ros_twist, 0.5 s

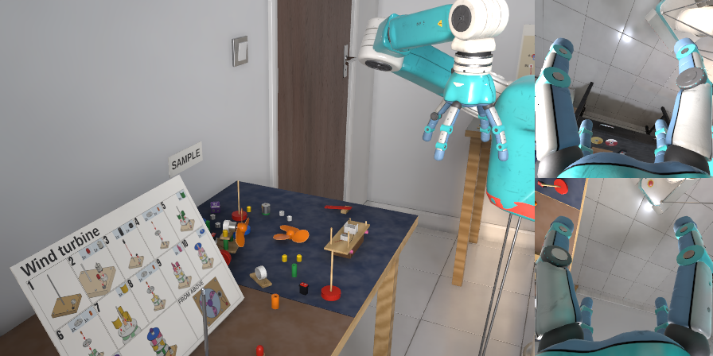R 418 -99 382, 0 1 -100, 0 100 1, 126, tips 0 -73 123, 72 0 123, 0 72 123, -72 0 123. L 339 399 453, 0 0 -100, 0 -100 0, 126, tips 0 73 123, 73 0 123, 0 -73 123, -73 0 123. Base. Camera 1272 380 689, -60 -71 -37, -76 65 -1

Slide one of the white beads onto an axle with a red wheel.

right_twist: {linear: {x: -0.002, y: -0.002, z: 0.000}, angular: {x: 0.00, y: 0.00, z: 0.00}}
right_gripper: {position: 0.126}
right_thumb: {thumb_x: 0.000, thumb_y: 0.000, thumb_z: 0.000}
right_index: {index_x: 0.000, index_y: 0.000, index_z: 0.000}
right_middle: {middle_x: 0.000, middle_y: 0.000, middle_z: 0.000}
right_ring: {ring_x: 0.000, ring_y: 0.000, ring_z: 0.000}
left_twist: {linear: {x: 0.002, y: -0.002, z: 0.000}, angular: {x: 0.00, y: 0.00, z: 0.00}}
left_gripper: {position: 0.126}
left_thumb: {thumb_x: 0.000, thumb_y: 0.000, thumb_z: 0.000}
left_index: {index_x: 0.000, index_y: 0.000, index_z: 0.000}
left_middle: {middle_x: 0.000, middle_y: 0.000, middle_z: 0.000}
left_ring: {ring_x: 0.000, ring_y: 0.000, ring_z: 0.000}
cmd_vel: {linear: {x: 0.069, y: 0.004}, angular: {z: -0.149}}
